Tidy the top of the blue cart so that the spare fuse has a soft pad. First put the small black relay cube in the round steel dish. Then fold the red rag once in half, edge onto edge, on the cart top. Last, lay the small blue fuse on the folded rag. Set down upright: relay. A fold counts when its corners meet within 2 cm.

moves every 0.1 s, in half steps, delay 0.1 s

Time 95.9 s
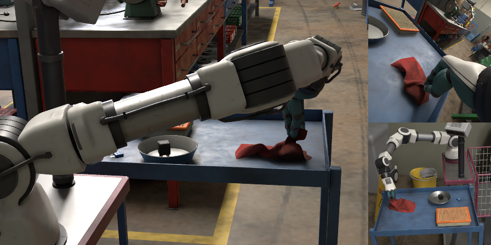C519 R561627598500600500479500598000t516533623i521545624m507545624r487547621e527563487

hold
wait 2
R496504499
R494510498
R491520496
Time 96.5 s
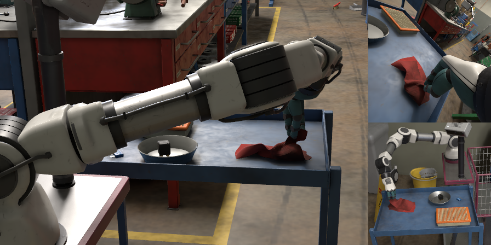C519 R560628598500600500479500598000t516533623i521545624m507545624r487547621e527564487

R490526498
R490524498
R491514499500502500500
R497506498
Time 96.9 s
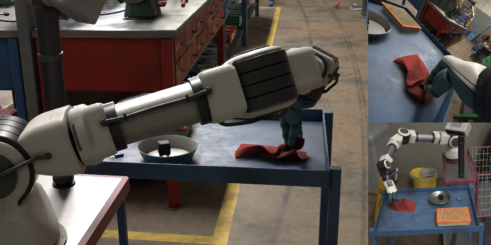C519 R559633597500600500480500598000t516533623i521545624m507545624r487547621e527565486

R498500499
hold
hold
hold
R501494506
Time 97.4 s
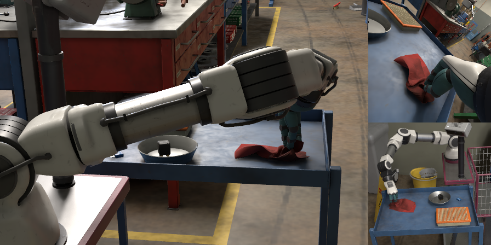C519 R559634597500600500480500598000t516533623i521545624m507545624r487547621e527565486

R506490512
R511488522
R513486531500498500500
R517486536
